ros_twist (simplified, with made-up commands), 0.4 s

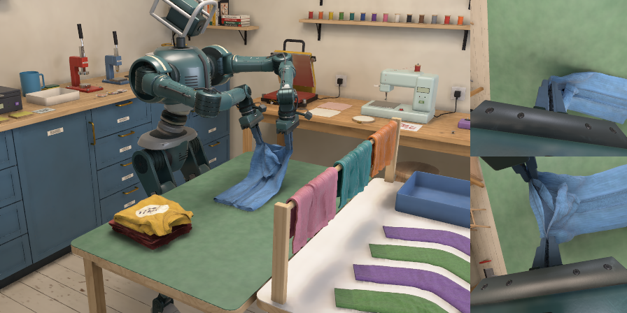R 377 64 936, 33 13 -93, 3 -99 -13, 4. L 509 75 932, 4 13 -99, 2 -99 -13, 5. Base. Camera 1333 -1582 1534, -52 79 -33, 84 55 0

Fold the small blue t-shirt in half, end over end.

right_twist: {linear: {x: 0.000, y: 0.000, z: 0.000}, angular: {x: 0.00, y: 0.00, z: 0.00}}
right_gripper: {position: 0.006}
left_twist: {linear: {x: 0.000, y: 0.000, z: 0.000}, angular: {x: 0.00, y: 0.00, z: 0.00}}
left_gripper: {position: 0.000}
cmd_vel: {linear: {x: 0.000, y: -0.009}, angular: {z: 0.000}}
